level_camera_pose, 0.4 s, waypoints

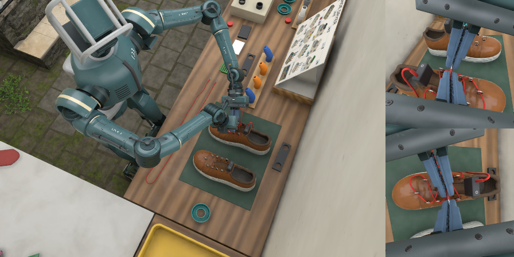R 142 1259 587, 42 90 9, 88 -39 -27, 2. L 157 1270 619, -2 54 -84, -88 39 27, 4. Base. Camera 1392, -2 90 43, 100 2 0
R536815397542590509588461473002 L539817405498554416412539527004 B500500500

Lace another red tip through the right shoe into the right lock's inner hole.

R535814397542590510588461473009 L539817405498554416412539527000
